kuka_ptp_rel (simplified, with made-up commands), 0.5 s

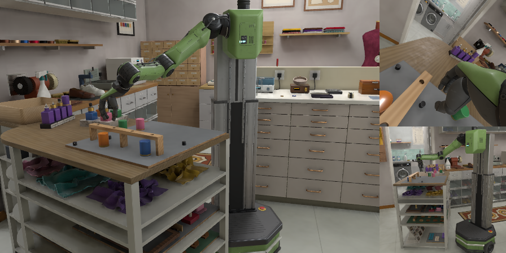R joints 28 48 54 -101 95, 387 -662 983, -8 -4 -100, -59 -80 8, 27, tips 15 26 124, 23 68 126, 6 68 125, -10 41 66. Torso joints 825. Base. Camera 1753 -463 1260, -97 10 -24, 11 99 -2

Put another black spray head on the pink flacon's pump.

PTP_REL {A1 -0.28, A2 -1.29, A3 -2.96, A4 3.84, A5 0.83}
GRIP(27.6)
SET_base({forward 0.1, left 0.0, turn_left -0.04})
